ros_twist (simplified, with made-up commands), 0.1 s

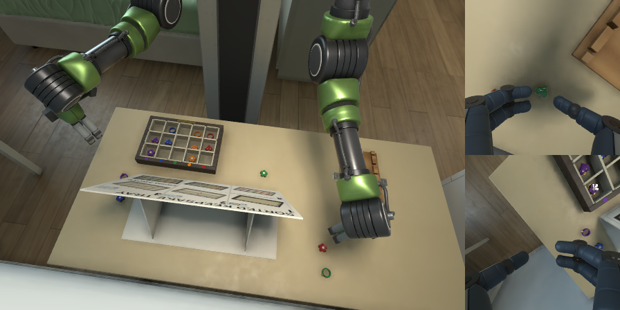R 321 -380 112, 0 0 -100, 54 84 0, 36, tips 0 -28 130, 12 26 131, -12 26 131. L 483 370 22, 0 0 -100, -46 89 0, 30, tips 0 24 129, 12 -23 131, -12 -23 130. Base. Camera 675 54 730, -48 -3 -88, -11 99 3

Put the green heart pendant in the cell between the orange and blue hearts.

right_twist: {linear: {x: 0.000, y: 0.000, z: 0.000}, angular: {x: 0.00, y: 0.00, z: 0.00}}
right_gripper: {position: 0.036}
right_thumb: {thumb_x: 0.000, thumb_y: 0.000, thumb_z: 0.000}
right_index: {index_x: 0.000, index_y: 0.000, index_z: 0.000}
right_middle: {middle_x: 0.000, middle_y: 0.000, middle_z: 0.000}
left_twist: {linear: {x: 0.016, y: -0.003, z: 0.093}, angular: {x: -0.05, y: -0.22, z: 1.40}}
left_gripper: {position: 0.030}
left_thumb: {thumb_x: 0.000, thumb_y: 0.000, thumb_z: 0.000}
left_index: {index_x: 0.000, index_y: 0.000, index_z: 0.000}
left_middle: {middle_x: 0.000, middle_y: 0.000, middle_z: 0.000}
cmd_vel: {linear: {x: 0.000, y: 0.000}, angular: {z: 0.00}}
